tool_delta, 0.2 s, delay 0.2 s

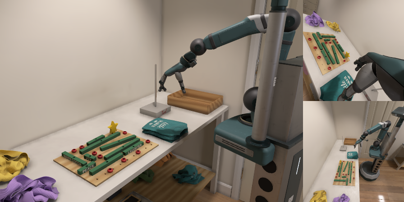R 97 349 1153, 0 100 -1, -96 0 29, 91, tips 15 -12 123, 19 105 124, 4 83 122. Base. Camera 1371, 0 33 94, 100 0 0

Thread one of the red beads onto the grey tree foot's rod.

R500500500500500500480t500500500i497500500m503460455
